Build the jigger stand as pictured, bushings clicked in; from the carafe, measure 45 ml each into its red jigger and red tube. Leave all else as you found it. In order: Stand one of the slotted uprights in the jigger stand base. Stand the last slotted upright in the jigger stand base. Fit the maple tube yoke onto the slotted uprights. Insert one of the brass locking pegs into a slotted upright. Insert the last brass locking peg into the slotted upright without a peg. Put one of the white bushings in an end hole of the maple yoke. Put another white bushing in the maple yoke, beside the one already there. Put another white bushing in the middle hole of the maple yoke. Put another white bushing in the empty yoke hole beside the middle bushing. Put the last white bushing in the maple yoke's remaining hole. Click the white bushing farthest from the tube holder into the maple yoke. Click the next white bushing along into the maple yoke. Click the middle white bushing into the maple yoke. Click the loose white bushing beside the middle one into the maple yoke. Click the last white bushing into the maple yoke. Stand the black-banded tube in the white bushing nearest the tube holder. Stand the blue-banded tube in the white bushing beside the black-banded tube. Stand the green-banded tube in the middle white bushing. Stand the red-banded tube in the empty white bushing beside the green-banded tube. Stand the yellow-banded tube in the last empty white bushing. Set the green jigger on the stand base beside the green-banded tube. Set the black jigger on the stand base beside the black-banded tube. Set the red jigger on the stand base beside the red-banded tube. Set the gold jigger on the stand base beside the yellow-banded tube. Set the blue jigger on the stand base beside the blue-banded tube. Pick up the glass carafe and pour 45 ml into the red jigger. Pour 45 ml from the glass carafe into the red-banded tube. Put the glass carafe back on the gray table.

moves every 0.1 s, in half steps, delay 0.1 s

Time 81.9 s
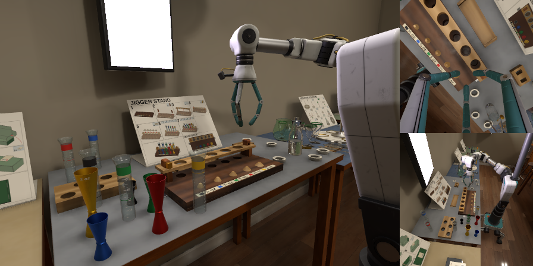C512 R543532445499600500559501581038t500475700i522513699m478513699e634471463

R629492587500572497500e636514484
R630496586500572497500e630520477
R629498587500570497500e625520471
R628498586500570497500
R629496587502570499500
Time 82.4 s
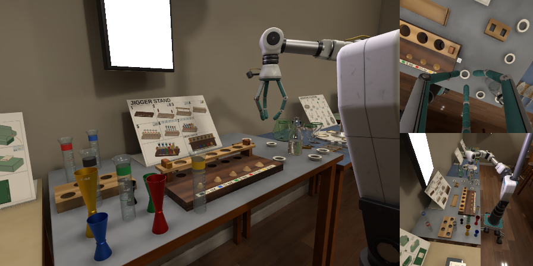C512 R572531465499600499592501539038t500475700i522513699m478513699e662474457

R630496586502572499500
R630498586502572499500
R630500586500570497500e580524458
R625502583500568497500e567520462
R613518575500562497500e555520466
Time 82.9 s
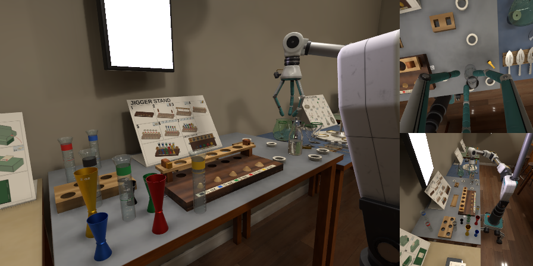C512 R601531485499600499599501485038t500475700i522513699m478513699e681480449

R594540562502552499500
R566576544502538499500
R540602526502524499500
R520616512
R507612502
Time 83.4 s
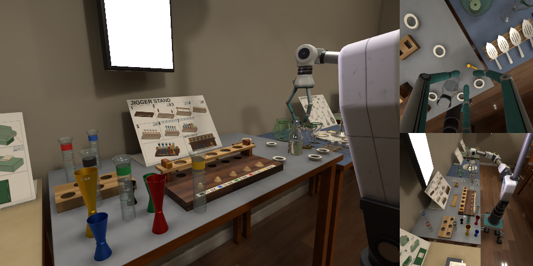C512 R618546497500600499589500454038t500475700i522513699m478513699e689487444

R500588497
R497562497
R497532497
hold
hold
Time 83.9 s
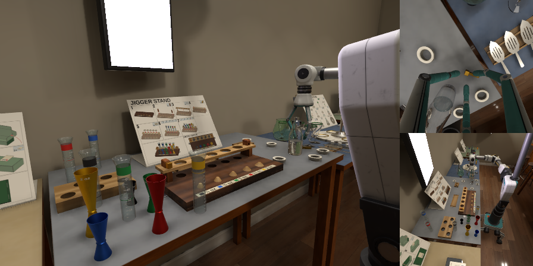C512 R618562497500600500589500454038t500475700i522513699m478513699e690491444

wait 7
R497496497
hold
hold
R497498497500496500500
R497502497500490500500
R496512495500484500500
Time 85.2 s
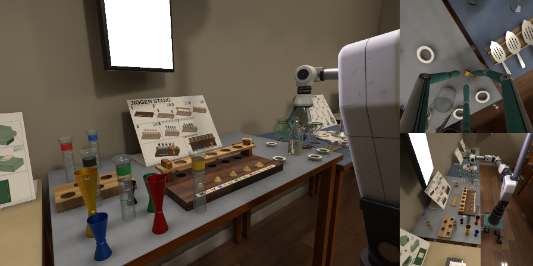C512 R618562497500600500590500456038t500475700i522513699m478513699e690491444

R495524497500480500500
R495534497500482500500
R495540497500486500500e497502503
R497538497e498502501
R497532497e498504501
